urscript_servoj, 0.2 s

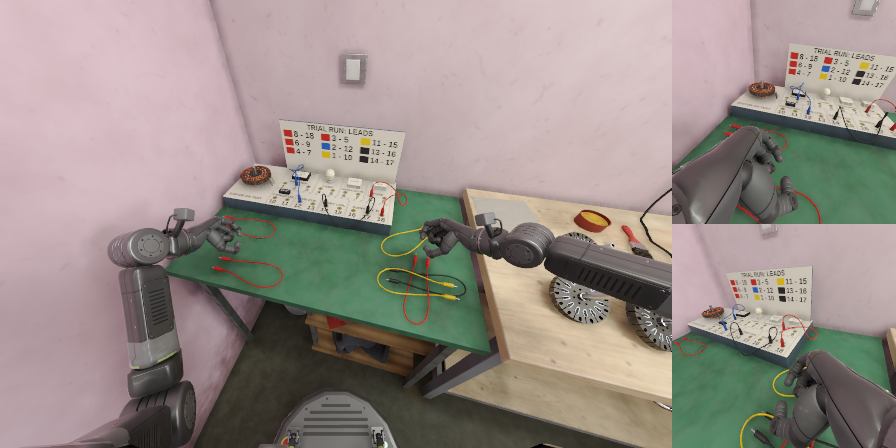R joints 75 75 -95 112 79 -19 55, 460 -231 990, 3 67 -74, 100 -4 0, 12, tips 17 28 107, 18 66 108, 7 44 74, -10 40 66, -21 39 60. L joints 14 14 18 115 42 -88 27, 470 253 995, 15 -64 -75, -97 -25 1, 11, tips 17 -28 106, 17 -66 107, 6 -43 75, -10 -40 66, -21 -39 60. Torso joints 365. Base. Head 0 45. Camera 74 -1 1460, 70 0 -71, 0 -100 0
servoj([1.3105, 1.3030, -1.6641, 1.9501, 1.3857, -0.3369, 0.9598]) # right
rq_move(224) # right
set_thumb([0.017, 0.028, 0.107]) # right
set_index([0.018, 0.066, 0.108]) # right
set_middle([0.007, 0.044, 0.074]) # right
set_ring([-0.010, 0.040, 0.066]) # right
set_little([-0.021, 0.039, 0.060]) # right
servoj([0.2478, 0.2367, 0.3135, 2.0139, 0.7385, -1.5341, 0.4796]) # left
rq_move(225) # left
set_thumb([0.017, -0.028, 0.106]) # left
set_index([0.017, -0.066, 0.107]) # left
set_middle([0.006, -0.043, 0.075]) # left
set_ring([-0.010, -0.040, 0.066]) # left
set_little([-0.021, -0.039, 0.060]) # left
set_torso([0.365])
set_base([0.000, 0.000, 0.0000])
set_head([-0.0008, 0.7844])

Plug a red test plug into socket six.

servoj([1.3121, 1.3034, -1.6632, 1.9512, 1.3864, -0.3393, 0.9603]) # right
set_index([0.017, 0.066, 0.108]) # right
set_ring([-0.010, 0.041, 0.066]) # right
servoj([0.2290, 0.2195, 0.2702, 2.1064, 0.4872, -1.5065, 0.7191]) # left
rq_move(226) # left
set_middle([0.006, -0.043, 0.074]) # left
set_little([-0.020, -0.039, 0.060]) # left
set_torso([0.364])
set_base([0.000, 0.000, -0.0002])
set_head([-0.0019, 0.7838])
